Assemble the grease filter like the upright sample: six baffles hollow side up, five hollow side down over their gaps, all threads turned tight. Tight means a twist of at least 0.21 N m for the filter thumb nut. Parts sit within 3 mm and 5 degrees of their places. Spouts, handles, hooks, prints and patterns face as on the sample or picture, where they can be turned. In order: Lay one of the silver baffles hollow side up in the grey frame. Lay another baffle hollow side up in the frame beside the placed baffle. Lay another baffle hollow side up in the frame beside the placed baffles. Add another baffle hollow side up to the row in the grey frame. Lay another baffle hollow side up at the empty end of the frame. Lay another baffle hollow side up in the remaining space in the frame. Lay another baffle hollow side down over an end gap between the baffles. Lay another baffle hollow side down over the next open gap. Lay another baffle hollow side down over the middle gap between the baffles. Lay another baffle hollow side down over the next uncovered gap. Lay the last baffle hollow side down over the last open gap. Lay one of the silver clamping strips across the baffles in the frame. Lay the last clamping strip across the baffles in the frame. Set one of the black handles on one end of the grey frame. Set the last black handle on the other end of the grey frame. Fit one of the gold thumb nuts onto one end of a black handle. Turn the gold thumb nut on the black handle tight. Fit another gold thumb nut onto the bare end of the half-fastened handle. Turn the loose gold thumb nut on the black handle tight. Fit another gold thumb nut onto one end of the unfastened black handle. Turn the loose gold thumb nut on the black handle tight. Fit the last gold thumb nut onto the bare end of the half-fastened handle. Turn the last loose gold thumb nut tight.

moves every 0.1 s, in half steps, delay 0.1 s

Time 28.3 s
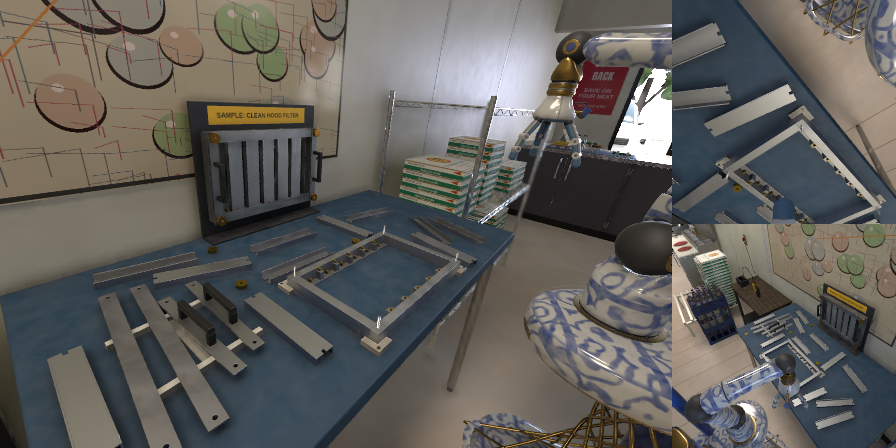C522 R640530454500600500465500406142t500418647i571541647m429541647e689481391

hold
R495512506500502500500t500506500i495497500m505497500
R488532517500506500500t500512500i490494500m510494500
R474556529500510500500t500511500i490494500m510494500
R464578539500512500500t500509499i491495499m509495499
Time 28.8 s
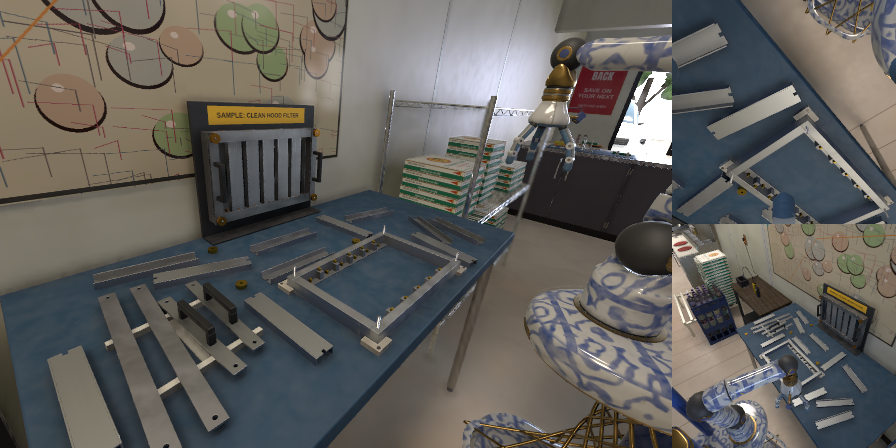C522 R638536457500600499461499408126t500429647i562535647m438535647e684480392

R461592547502514499500t500506500i491495500m509495500
R459598548502516499500t500505500i490495500m510495500
R457598550503518500500t500506500i490494500m510494500
R457596552504518502500t500507500i490494500m510494500
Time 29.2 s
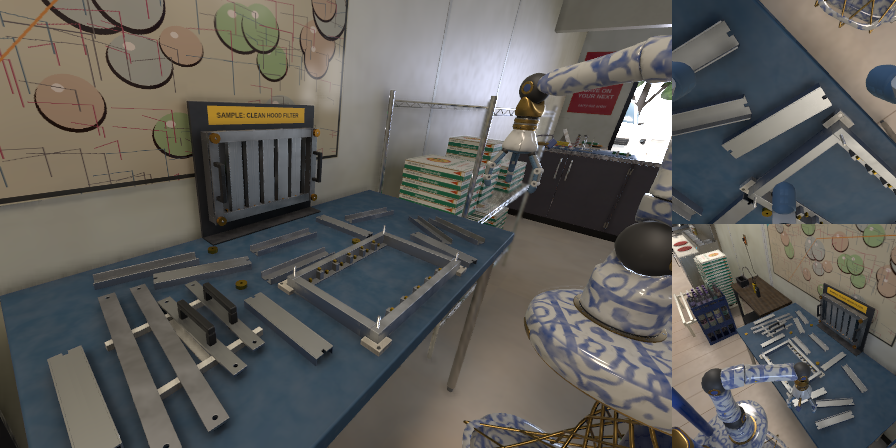C522 R629557467500600498451499413104t500436647i550529647m449529647e652478392

R461596554503516500500t500508500i490494500m510494500
R466596551503516500500t500508500i490494500m510494500
R468584541503514500500t500508500i490494500m510494500
R476560531503510500500t500508500i490494500m510494500
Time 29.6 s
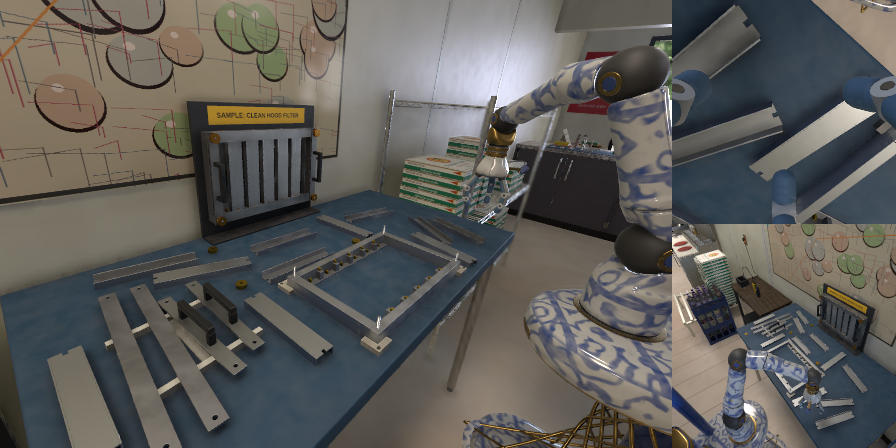C522 R621576477501600499441500419080t500446647i539522647m461522647e627487401

R486536518t500508500i489494500m511494500
R495514506501502502500t500510500i489494500m511494500
Rt500512500i489494500m511494500
Rt500512500i489494500m511494500
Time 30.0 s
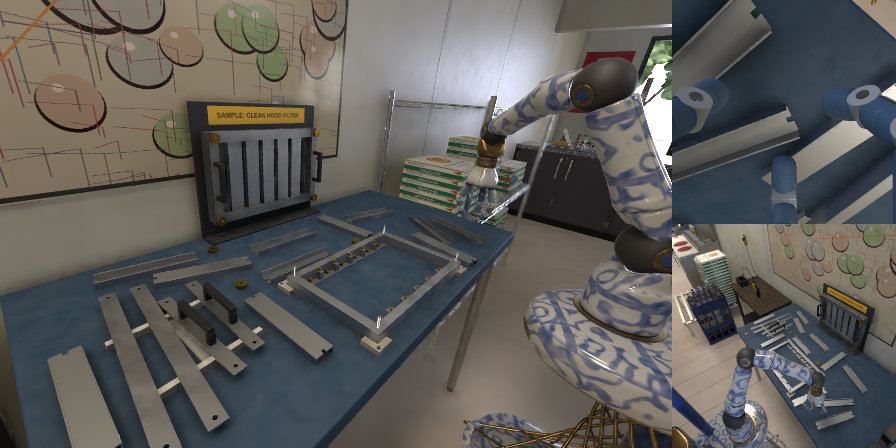C522 R620581480500600500439500421053t500458647i526515647m474515647e624489404

Rt500512500i489494500m511494500
Rt500513500i495497500m505497500 B503502495
Rt500513500i495497500m505497500 B510505483
Rt500512500 B519510466
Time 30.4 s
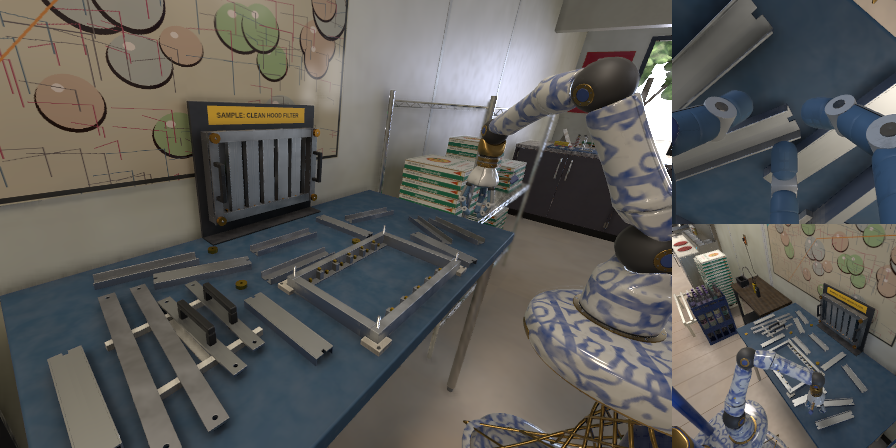C522 R620580481500600500436500423026t500476647i517510647m483510647e623489404

Rt500505498i490494496m510494496 B527515451
Rt500502499i499499499m501499499 B534518440
R497500500t500502500 B537519434
B538519432
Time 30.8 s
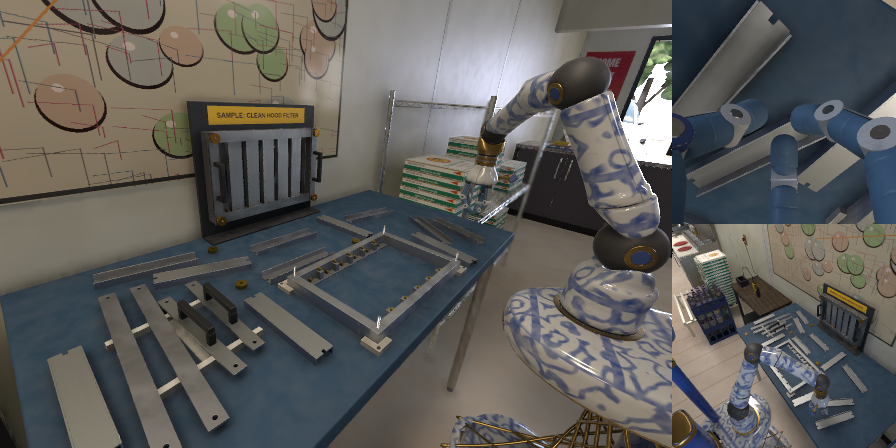C522 R622580487500600500425500434018t500480646i513508646m487508646e613489412

B537519435
R500500500 B532517444
B525513456
B516508471
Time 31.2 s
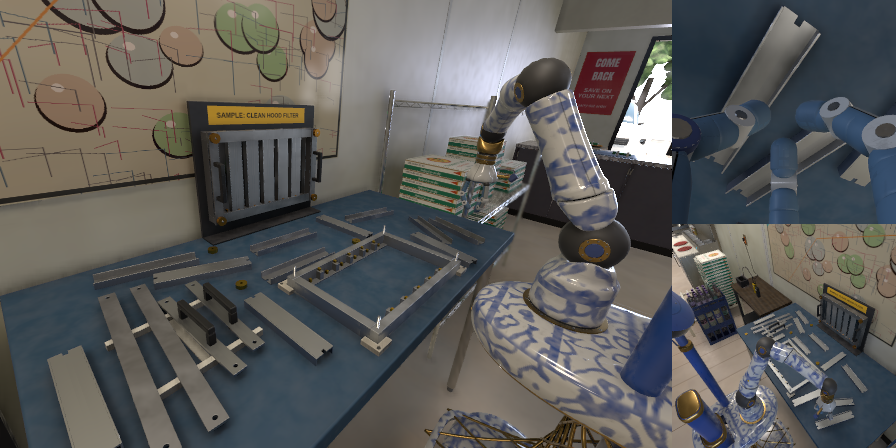C522 R626581494500600500415500448019t500482646i515509646m485509646e604489421

hold
hold
hold
R475496518 B501500499
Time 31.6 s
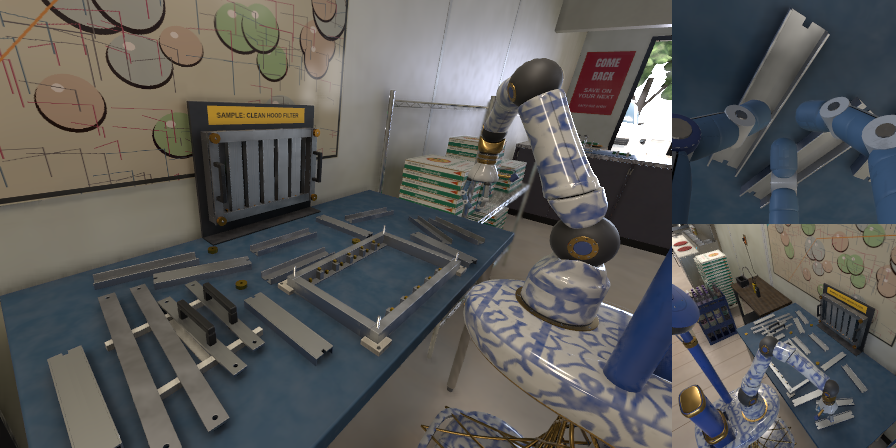C522 R627581495500600500414500449019t500482646i515509646m485509646e603489422

R450498536
R444534543500498500500
R451572538e463544546
R468580525e469542540
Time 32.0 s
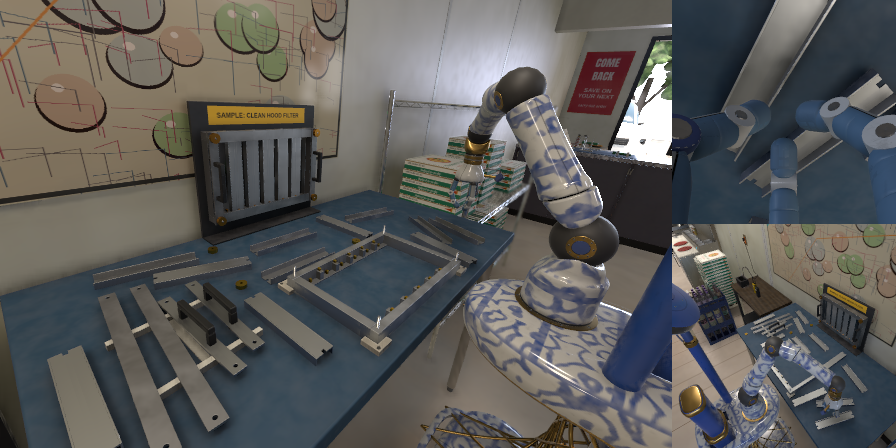C522 R616590504500600500414500449019t500482646i515509646m485509646e597496430

R484568511e481530528
R496538500
R501514498
hold
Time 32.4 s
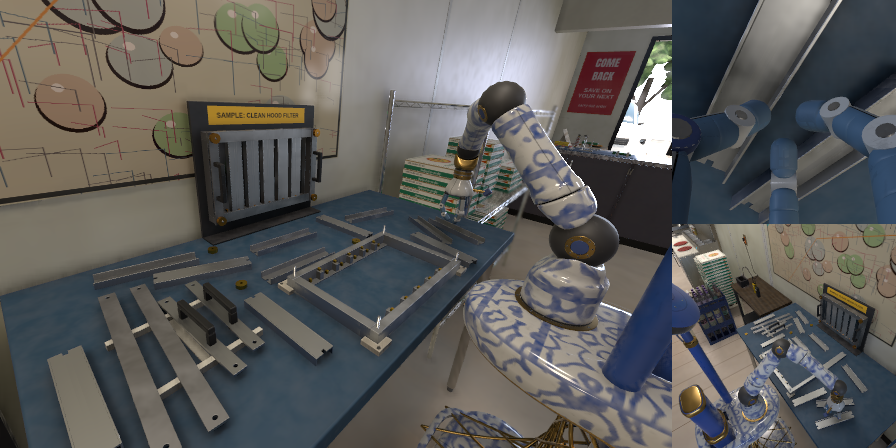C522 R615597504500600500414500449019t500482646i515509646m485509646e594500433

hold
R499512502
R501526503
R502532501
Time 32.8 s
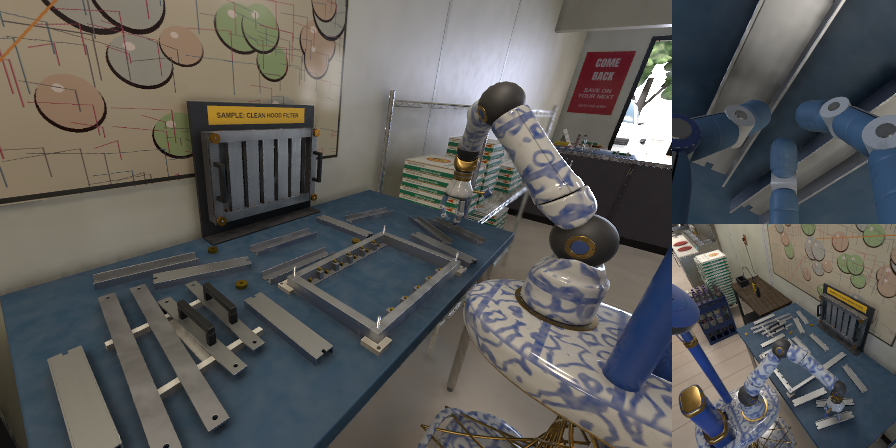C522 R615599505500600500414500449019t500482646i515509646m485509646e594501435

R502530501
R503528499
R500524500t500503500i499499500m501499500
R500514500t500505500i497498500m503498500
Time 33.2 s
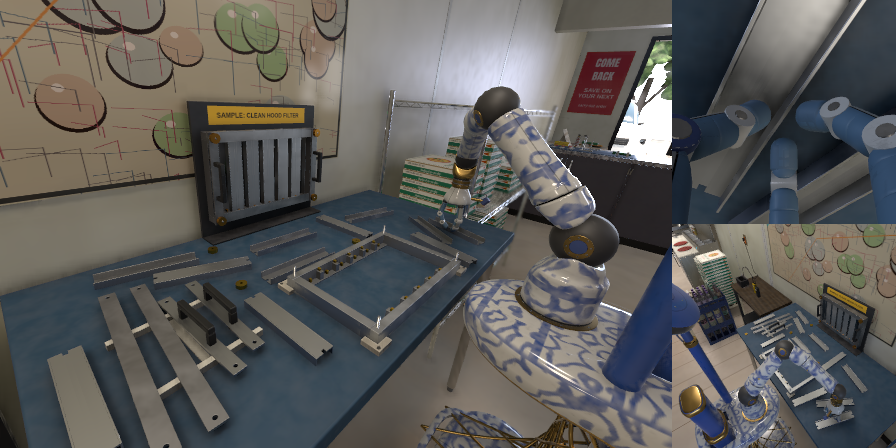C522 R615606505500600500414500449019t500482646i515509646m485509646e593503437

hold
Rt500505500i496498500m504498500
R500500500t500505500i496498500m504498500
Rt500505500
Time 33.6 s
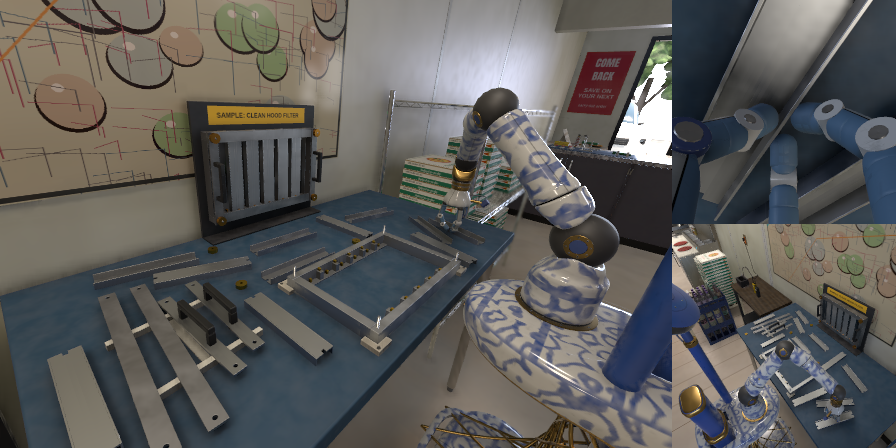C522 R615606505500600500414500449009t500489647i511506646m489506646e593503437

Rt500499500i496498500m504498500
Rt500499500i496497500m499500500
Ri496497500m499500500
Ri496497500
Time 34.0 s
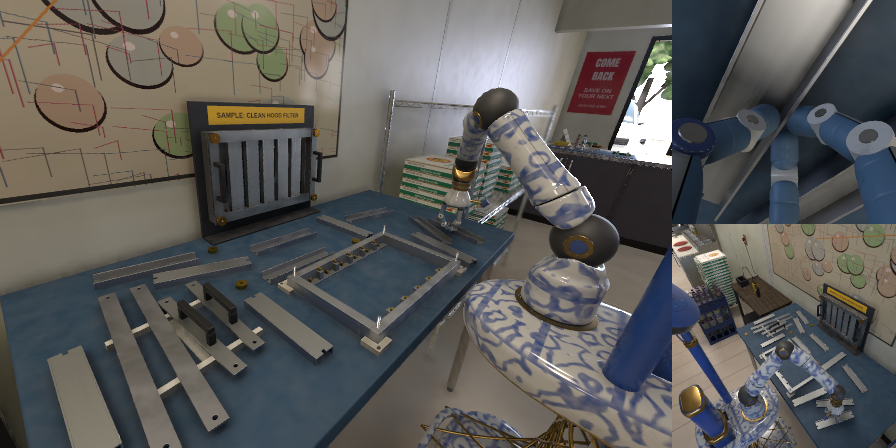C522 R615606505500600500414500449006t500488647i507505647m490506647e593503437

R500498500t500504498i496497497m504497498
R500488500t500511495i489493492m513493493
R500476500t500517491i482489486m520489487
R500470500t500517490i482488485m519489486
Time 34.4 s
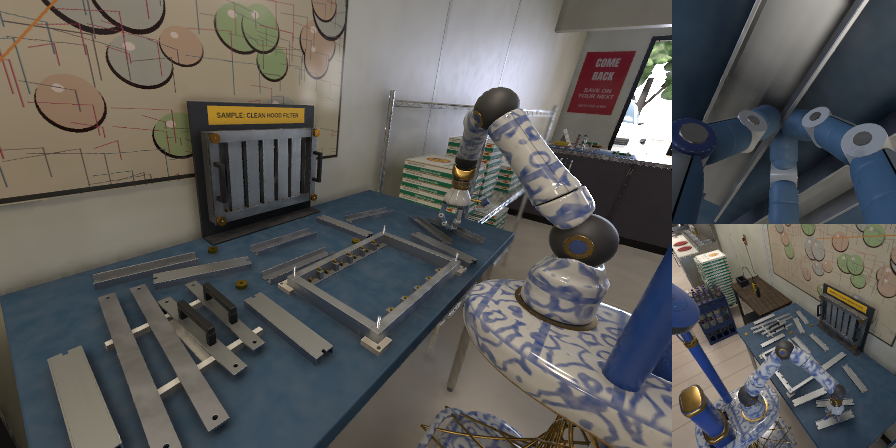C522 R615604505500600500414500449000t500490646i505504646m493504645e594502436

R500472500t500517490i481488485e498494492
R500484500m518489487
hold
hold
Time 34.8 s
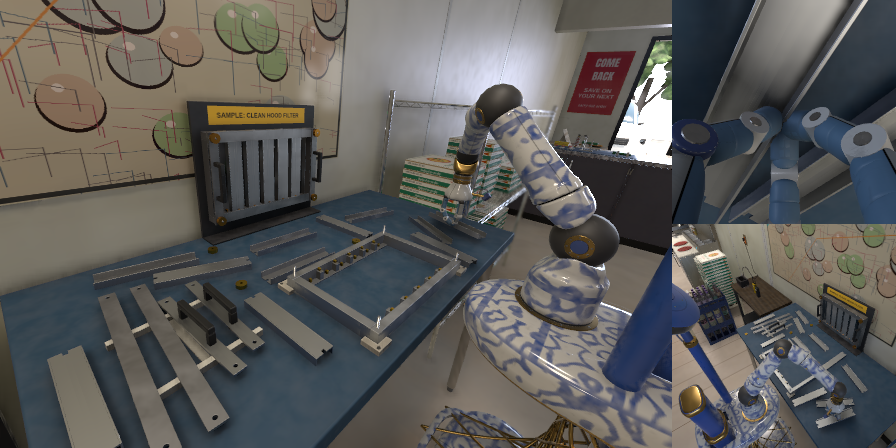C522 R615600505500600500414500449000t500491646i505504645m494504645e594501435

R499474497
R493448491
R474432470498496499500
R454434449499492497500
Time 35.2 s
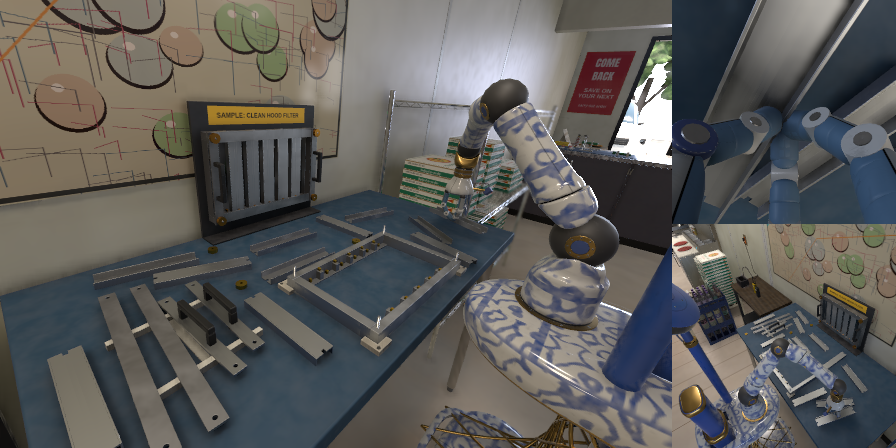C522 R613591502500600500415500448000t500491646i505504645m494504645e595496429

R436456429500490496500e492462416
R425480415500490496500e490468415
R418494411499488495500e496472418
R420498412499488495500e502478427
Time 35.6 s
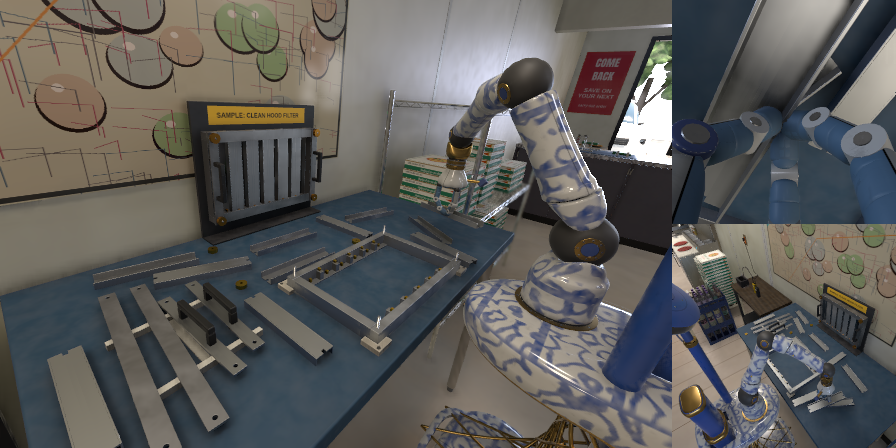C522 R597586486503600501419503441000t500491646i505504645m494504645e594489411

R421500410499488495500e506482429
R421500410498488496500e508484437
R421498410498488496500e507488441
R421498410499488495500e506492448
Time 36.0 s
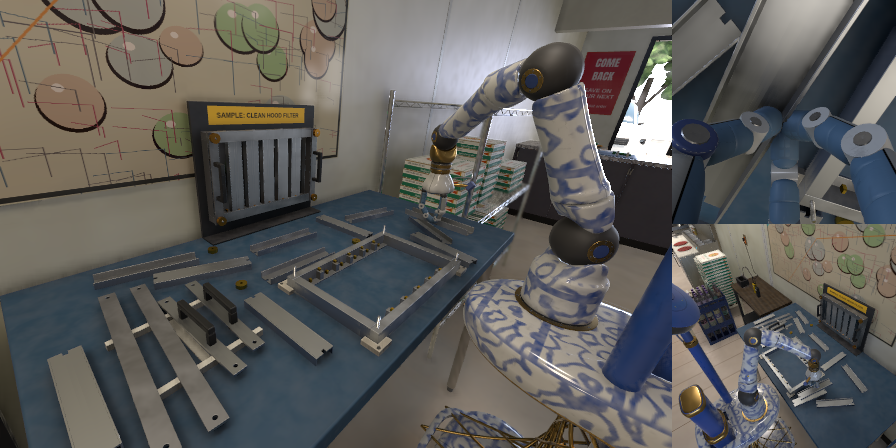C522 R580586467507600501425506434000t500491646i505504645m494504645e595485397

R421500410499488495500e504496451
R423502414499488497500e496500456
R430518423499490497500
R441536434499492497500
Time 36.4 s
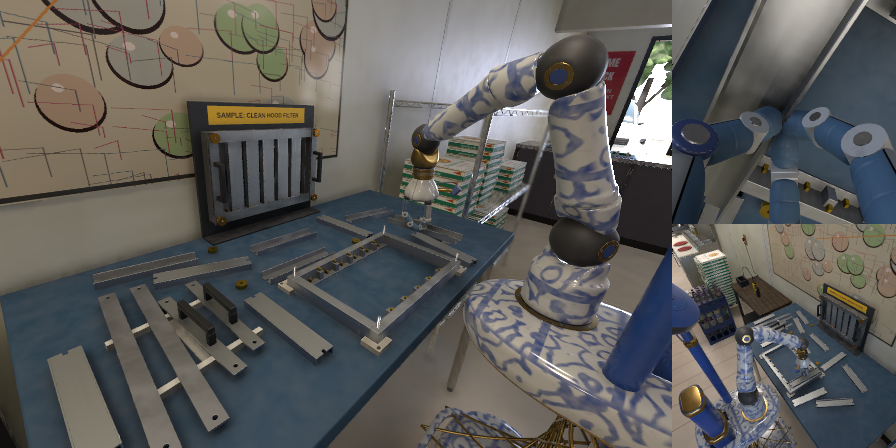C522 R564587449510599502431509428000t500491646i505504645m494504645e594485387

R464548459498494499500
R485546482
R498528496
hold
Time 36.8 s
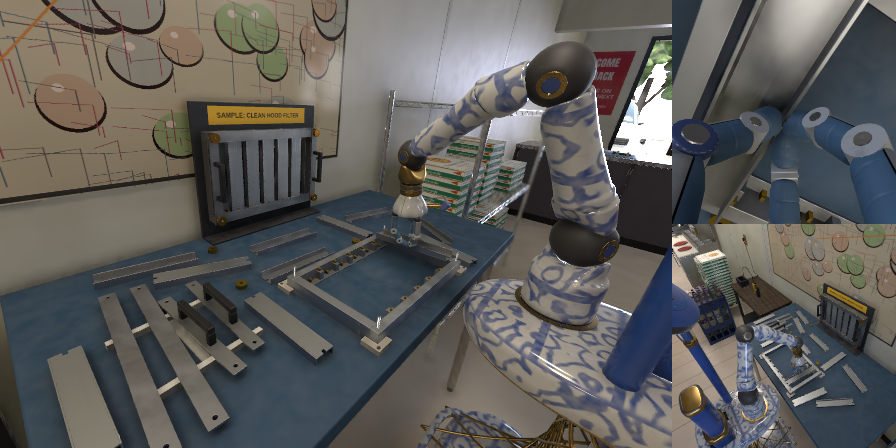C522 R559596443511599501433509427000t500491646i505504645m494504645e589488385

hold
hold
R500502504
R499506506
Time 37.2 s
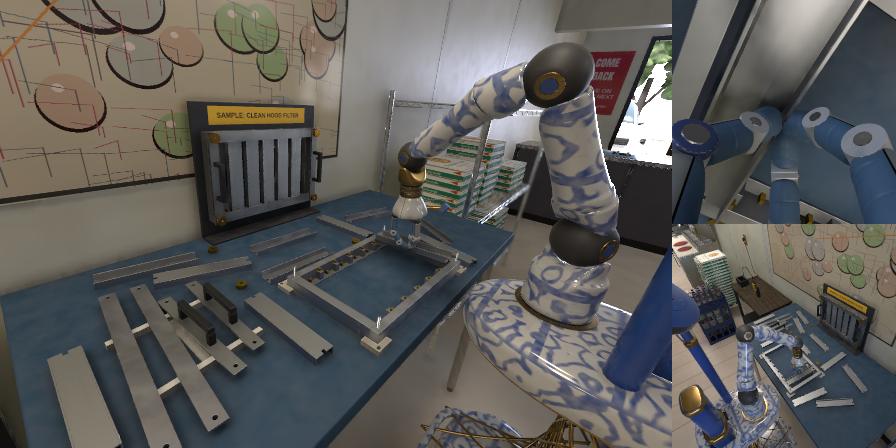C522 R559596443511599501433508426000t500491646i505504645m494504645e589488386

R500508504
R499508502
R498508503
R495506504
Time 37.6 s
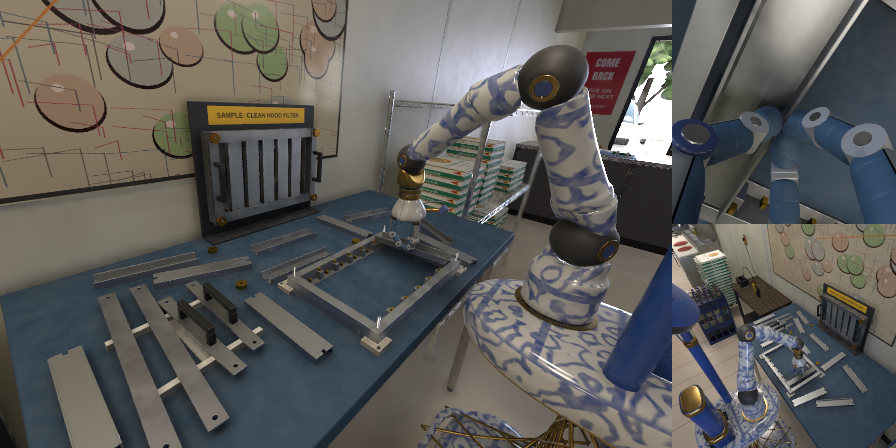C522 R559598444511599501433508427000t500491646i505504645m494504645e587489386

R496508502499500502500
R500510500501500503500
R503516499504500505500
R502520497506500506500e500502493
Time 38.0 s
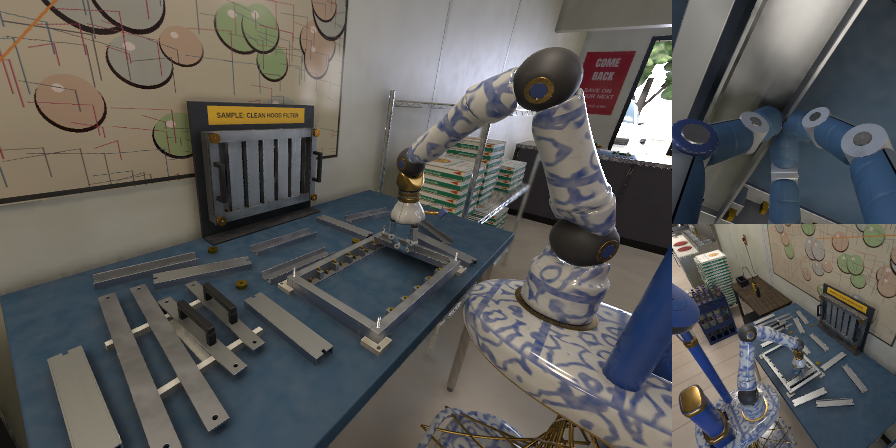C522 R558601445509600502432508427000t500491646i505504645m494504645e586490387

R501518498504500505500e495504492
R503516499
R502514501
R500514500
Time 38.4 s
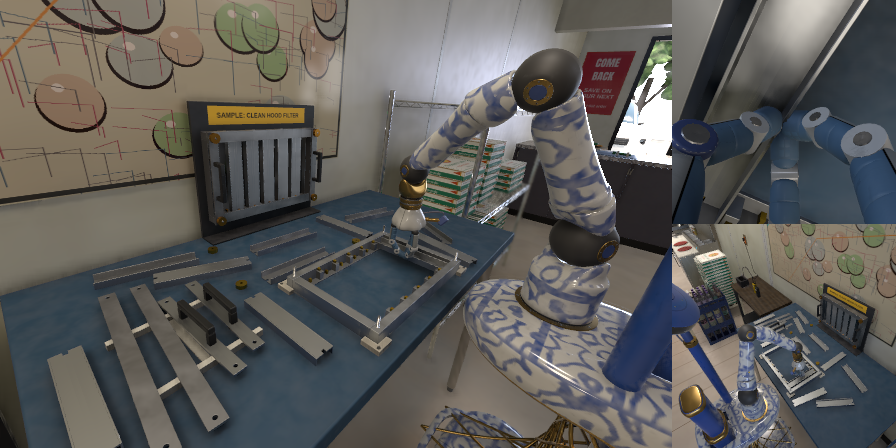C522 R559605444507600504432508427000t500491646i505504645m494504645e585491386

hold
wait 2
Rt500512493i486491490m514492491
Rt500504498i495497497m505497497
R500496500t500499500i501500500m499500500
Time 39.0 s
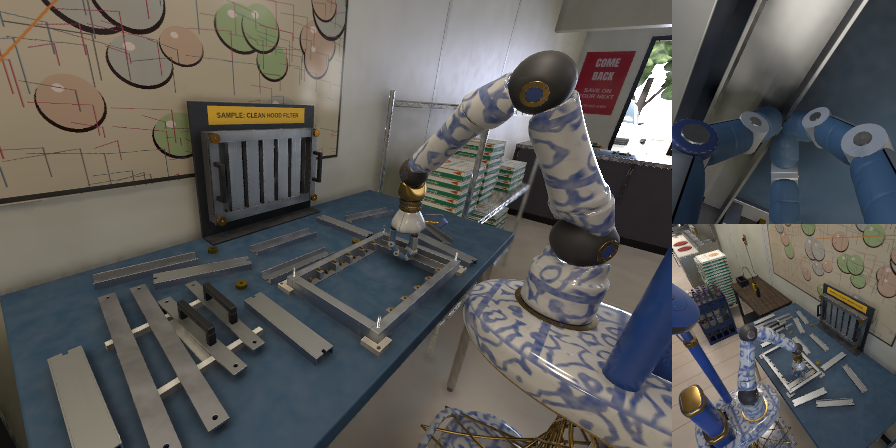C522 R559606444507600504432508427000t500490646i505504645m494504645e584491387

Rt500499500i501501500m499501500
R500494500t500499500i501501500m499501500
R500488500t500498499i502501499m498501499
R500480500t500497499
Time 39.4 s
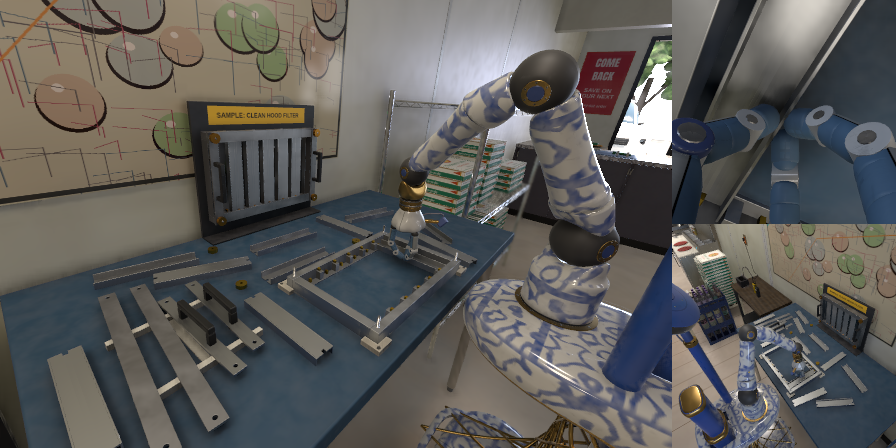C522 R559604444507600504432508427005t500488647i507505646m492506645e585491386

R501472503500502500500t500498500i502501500m499500500
R498466520500512500500t500496500i507503501m495503501
R494462541499524502500i507503501m494503501
R489458568500540504500t500497500m495503501
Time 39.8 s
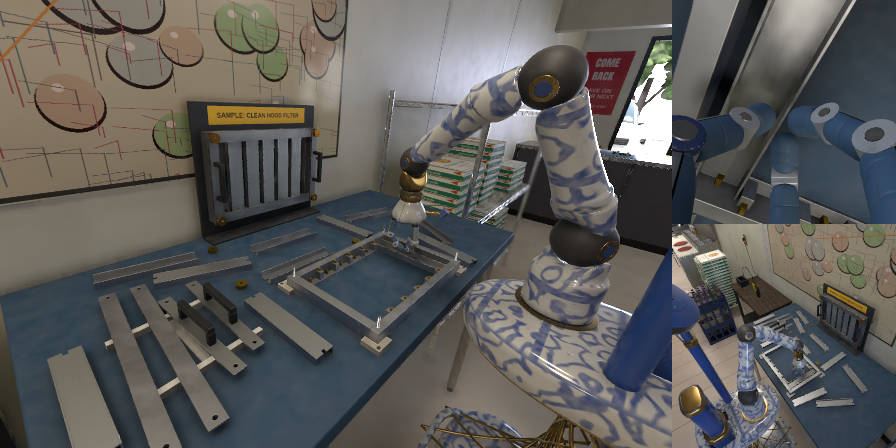C522 R558597448507600503426507433014t500484646i512507646m488508645e587489387

R487452592500554504500m497501501e462526536
R482460611500566504500e444542550
R481476621500572507500m499500501e441552567
R480490626502574508500e445560579
